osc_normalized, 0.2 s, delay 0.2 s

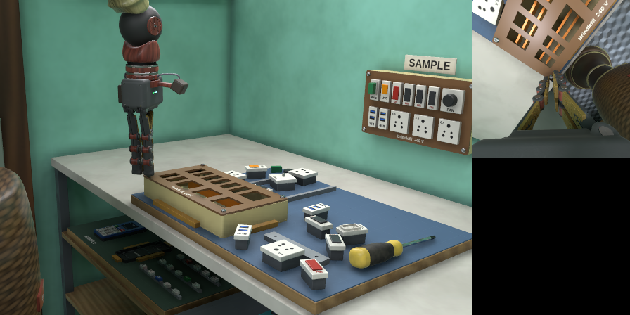R 386 269 84, 1 1 -100, -49 -87 -1, 8. Camera 304 -818 380, 24 94 -25, 97 -24 2

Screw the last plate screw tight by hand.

[0.018, 0.004, 0.000, 0.006, 0.006, -0.697, 0.92]
